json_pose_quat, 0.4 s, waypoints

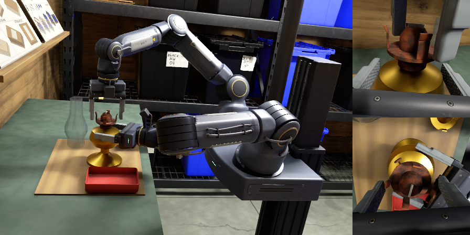R 555 -30 178, 0 0 -100, -98 -20 0, 88. L 560 -32 123, 94 -35 -3, -35 -94 0, 99. Camera 526 1060 561, -18 -93 -32, -98 15 11
{"right": {"position": [0.555, -0.030, 0.178], "rotation": [0.001, 0.774, -0.633, -0.002], "gripper": 0.088}, "left": {"position": [0.560, -0.032, 0.123], "rotation": [0.123, 0.707, -0.125, 0.685], "gripper": 0.099}}

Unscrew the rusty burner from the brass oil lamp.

{"right": {"position": [0.555, -0.030, 0.176], "rotation": [0.002, 0.480, -0.877, 0.001], "gripper": 0.048}, "left": {"rotation": [0.124, 0.707, -0.126, 0.685], "gripper": 0.089}}
